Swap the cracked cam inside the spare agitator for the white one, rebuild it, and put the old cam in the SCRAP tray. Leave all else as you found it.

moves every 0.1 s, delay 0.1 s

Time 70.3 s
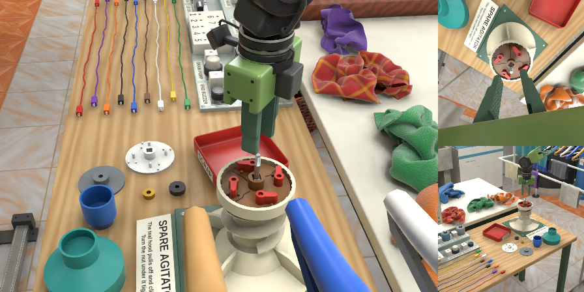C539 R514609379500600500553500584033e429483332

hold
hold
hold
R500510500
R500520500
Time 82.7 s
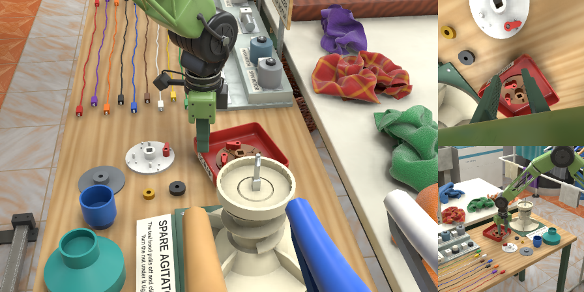C539 R496657437499600500502500600039e436514377

R512514497
R502511499
R500504500
hold
hold
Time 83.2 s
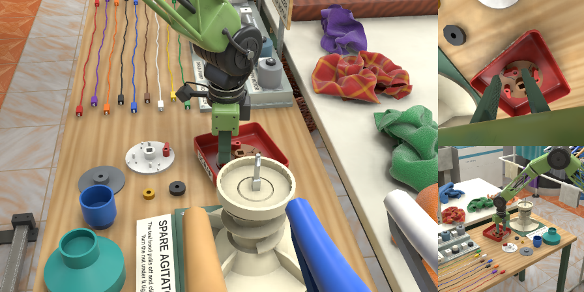C539 R504661435500600500502500600039e442519377

R500506500
R499512500
R499515500
R500511500
R500506500
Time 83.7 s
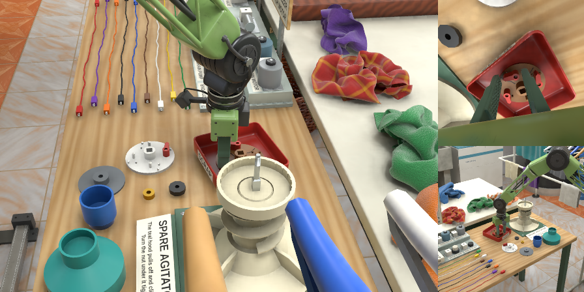C539 R503665435500600500502500600039e443521378

R500503500
hold
R500500500500500500489
hold
hold
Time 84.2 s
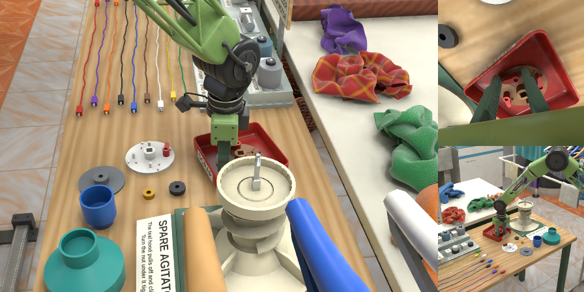C539 R503666435500600500502500600037e443522378

hold
hold
hold
R500490500
R498479500
R484475501
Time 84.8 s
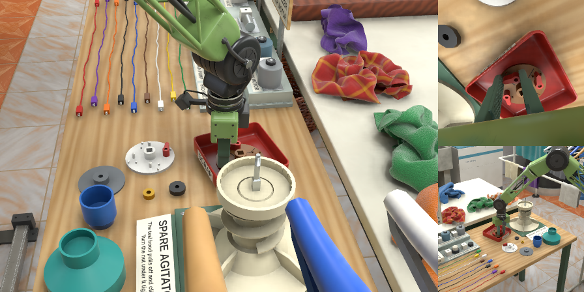C539 R503662435500600500502500600030e442519377

R468480502
R452488503499501500500
R443496502
R438501503
R439500503
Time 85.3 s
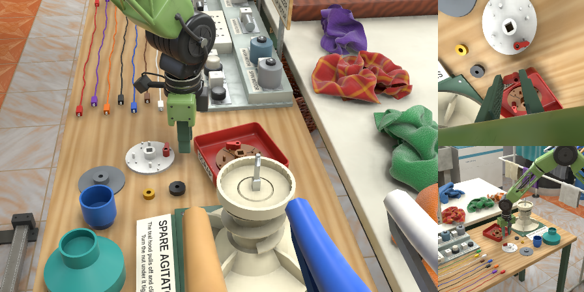C539 R478657436500600500503500600030e426507379

R442502503
R449504503500501500500
R469511501
R488517500
R499514500
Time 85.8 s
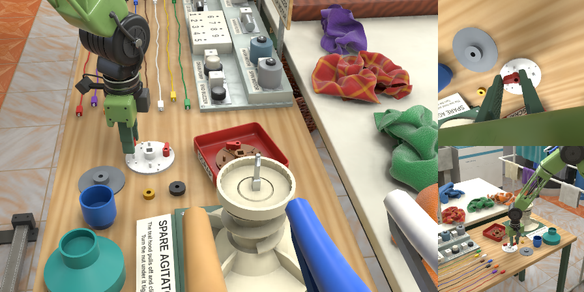C539 R457660437501600500504500600030e415503382

hold
hold
hold
hold
R500502500500499500500
R500505500
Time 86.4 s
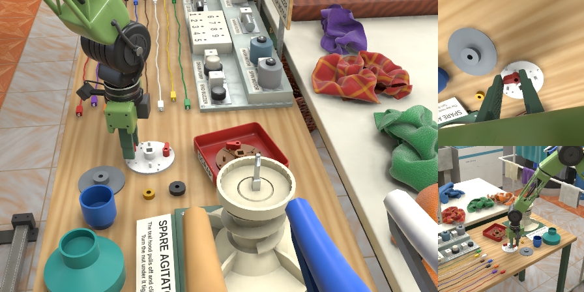C539 R457662437500600500504500600030e416505384

R500506500
R500506500
R500505500
R500506500
R500506500
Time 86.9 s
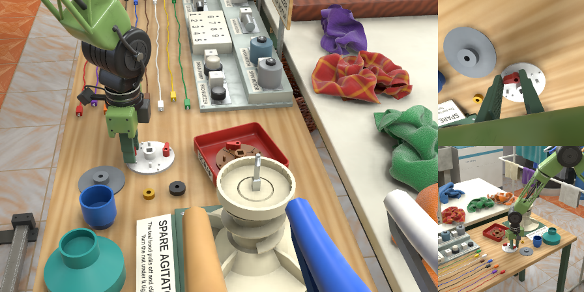C539 R457665437500600500503500600030e417507385

R500506500
hold
hold
hold
R500500500500500500509
hold
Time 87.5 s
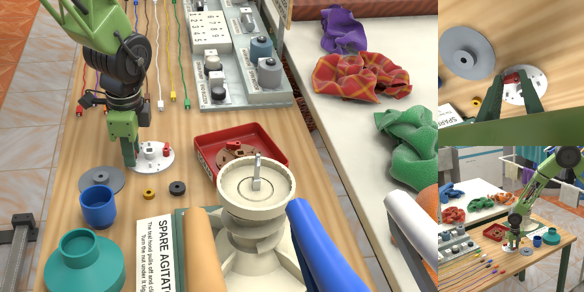C539 R457667437500600500503500600030e418508386

hold
hold
R500495499
R500486499
R503478499500498500500
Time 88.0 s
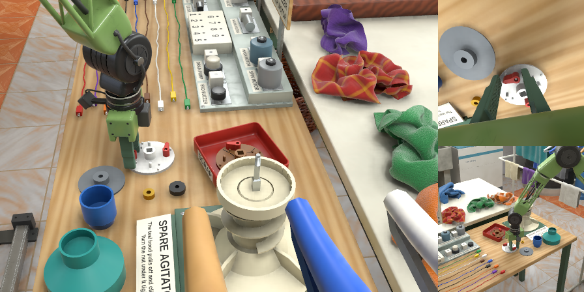C539 R457667437500600500503500600039e418508386

R508475500500494500500
R518480499500487500500
R530489497500477500500
R539497495500470500500
R543498495500466500500
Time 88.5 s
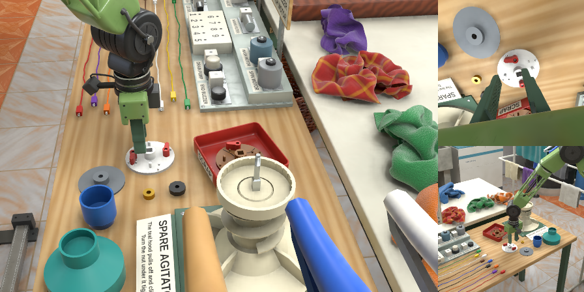C539 R464657436500600500483500599039e419503380

R545498494500465500500
R546498494500464500500
R545498494500464500500
R546498495500464500500
R547498495500464500500
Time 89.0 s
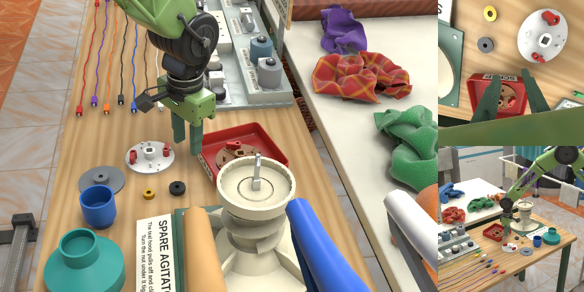C539 R490655433500600500423500564039e434511375

R547498494500463499500
R544498494500464499500
R536503496500471500500
R527508497500479500500
R514514498500489499500
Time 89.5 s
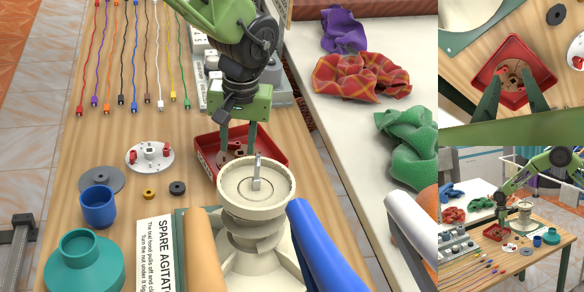C539 R513655430499600500400499509039e446519372

R505517499500496499500
R500511500
hold
hold
R500500500
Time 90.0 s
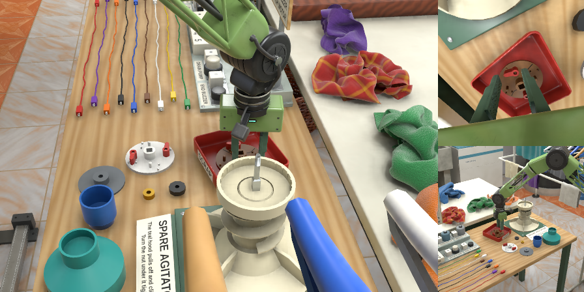C539 R515660430500600500400500502039e448522373

hold
hold
R500507500500501500500
R500513499
R500515499
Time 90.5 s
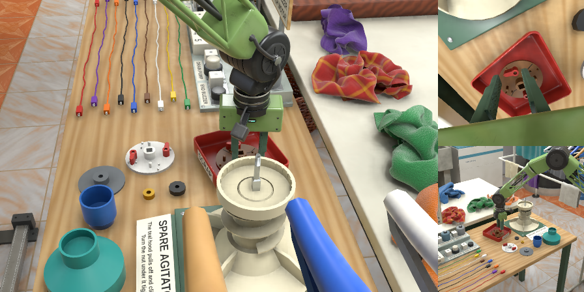C539 R515663430500600500400500503039e449523374

R500510499
R500506500
hold
hold
R501500500500500500489
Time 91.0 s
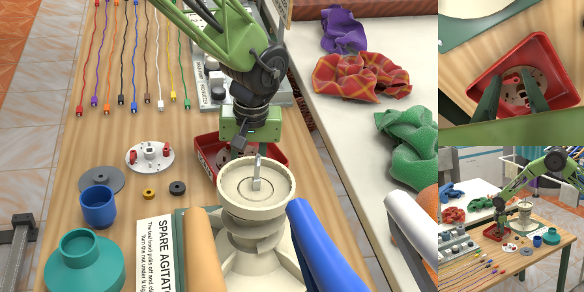C539 R515666429500600500400500503039e450525375

hold
R500500500
hold
hold
hold
R500489500500500500495
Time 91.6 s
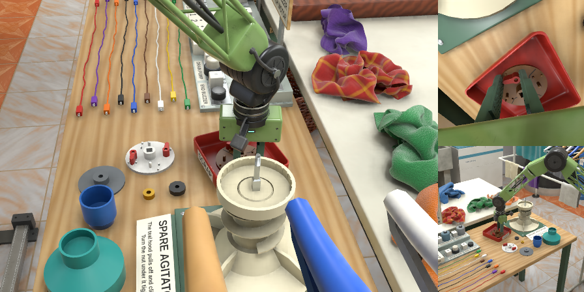C539 R515666429500600500400500503030e450525375

R497479500
R484475501
R468480502
R452488503
R442496503
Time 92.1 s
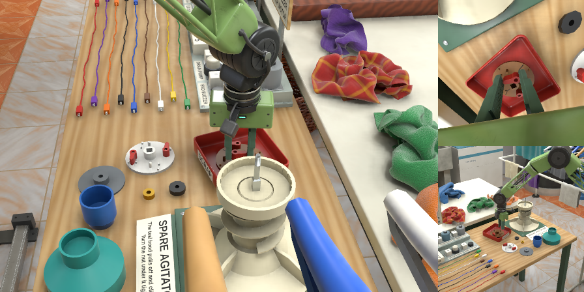C539 R508658430500600500400500503030e443517373

R438501503500499501500
R439500503
R443501503
R449505503
R469512502
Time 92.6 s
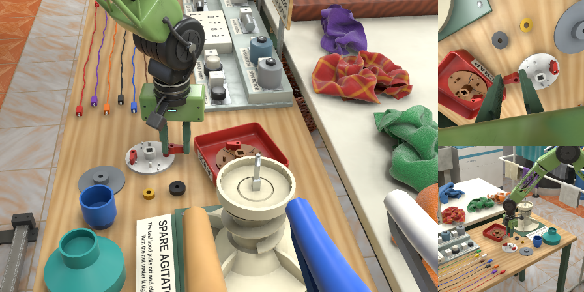C539 R477657432500600500400500502030e426506376

R488517501
R499514500
hold
R500499500
hold
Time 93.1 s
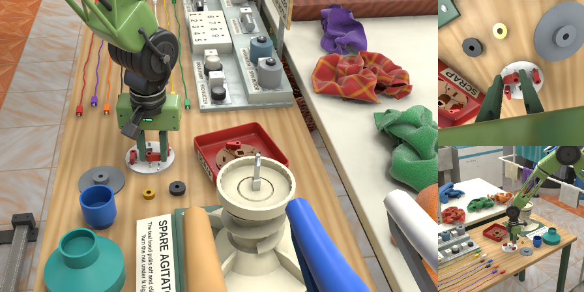C539 R469662432500600500400500502030e424507380

hold
R500502500500499500500
R500505500
R500506500
R500506500
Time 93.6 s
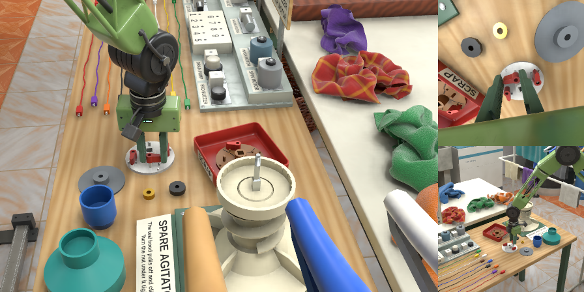C539 R469664432500600500400500502030e424508380

R500506500
R500506500
R500506499
R500505499
R500503500
